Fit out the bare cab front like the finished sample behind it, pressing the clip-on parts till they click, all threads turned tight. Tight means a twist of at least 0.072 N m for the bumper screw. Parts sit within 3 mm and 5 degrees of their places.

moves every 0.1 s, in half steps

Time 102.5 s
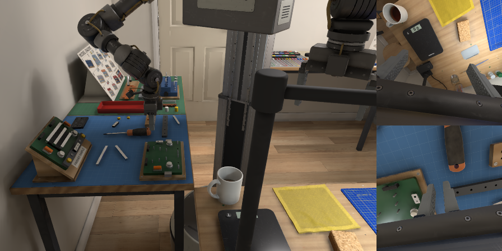C528 R463635497500600499494500600016e410543522 L573560380500600500581500441110e616447388

R477500628
R477504630
R478512625
R481518607
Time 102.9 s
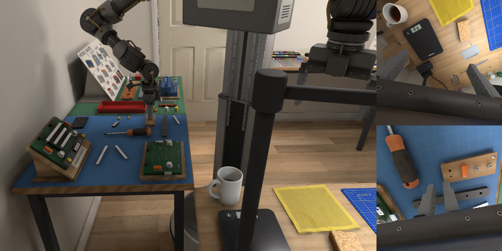C528 R459635520500600500494500600016e405540549 L573560380500600500581500441110e616447388

R487520575
R491516543
R496510517
hold
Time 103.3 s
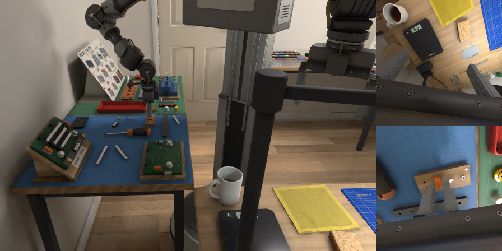C528 R456639534500600500494500600016e405537563 L573560380500600500581500441110e616447388

hold
hold
R500508498
R501518496
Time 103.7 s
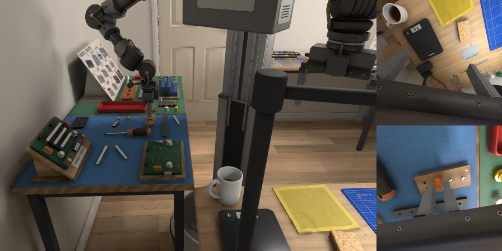C528 R456639534500600500494500600016e405538563 L573560380500600500581500441110e616447388

R501524496
R500522498
R500514498
R500508500500498500484
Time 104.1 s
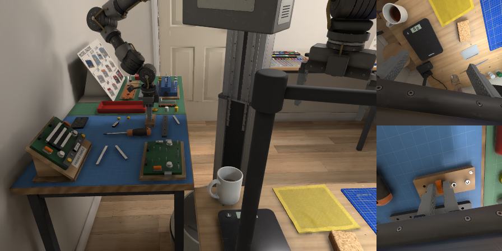C528 R457643533500600500494500600016e406540562 L573560380500600500581500441110e616447388

hold
R502502500
hold
R500498498
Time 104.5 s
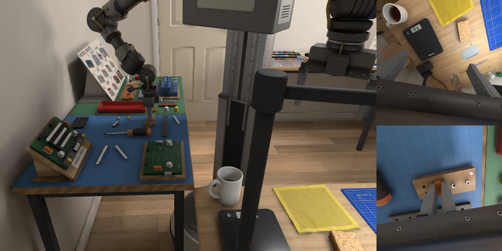C528 R457644533500600500493500600010e406540562 L573560380500600500581500441110e616447388

R500484500
R500468498
R502448490e484480483
R508438475
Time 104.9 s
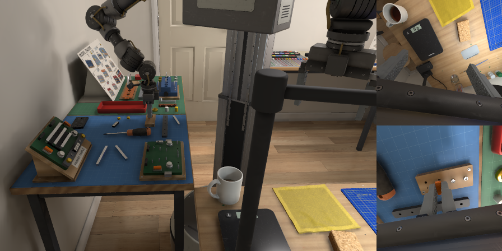C528 R457638532500600500493500600010e405538561 L573560380500600500581500441110e616447388

R516450444
R525472411
R529492386502502500500
R533498372
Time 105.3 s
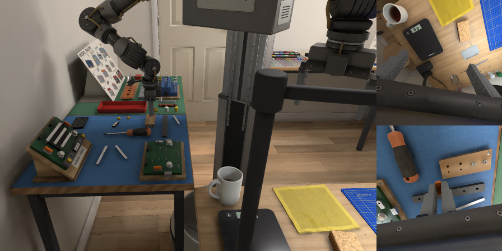C528 R461631517500600499494501600010e405541540 L573560380500600500581500441110e616447388

R536500367
R538500367e546504355
R536500375
R533500387
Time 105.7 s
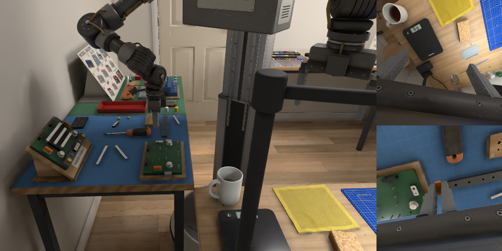C528 R468631491500600500494500600010e414542511 L573560380500600500581500441110e616447388

R526508414
R516518446
R506524477
R501522494
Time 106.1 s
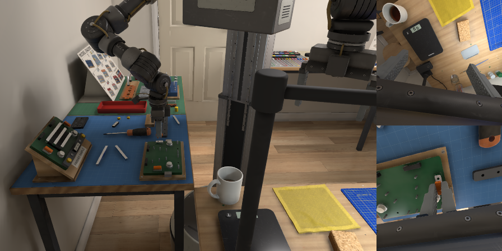C528 R472634479500600500494499600010e420544502 L573560379500600500581500441110e616447388

R500514502
hold
hold
hold
